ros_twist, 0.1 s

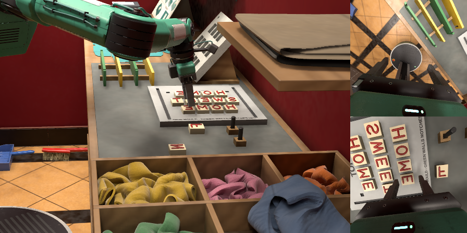R 475 -457 70, 17 -9 -98, -48 -88 0, 56. L 359 83 284, 0 0 -100, 17 -99 0, 110. Base. Camera -551 -1678 636, 58 73 -37, 79 -61 4

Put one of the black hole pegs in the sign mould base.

right_twist: {linear: {x: 0.005, y: -0.208, z: 0.069}, angular: {x: 0.06, y: 0.21, z: 0.01}}
right_gripper: {position: 0.034}
left_twist: {linear: {x: -0.003, y: 0.000, z: 0.001}, angular: {x: 0.00, y: 0.00, z: 0.00}}
left_gripper: {position: 0.110}
cmd_vel: {linear: {x: 0.000, y: 0.000}, angular: {z: 0.00}}
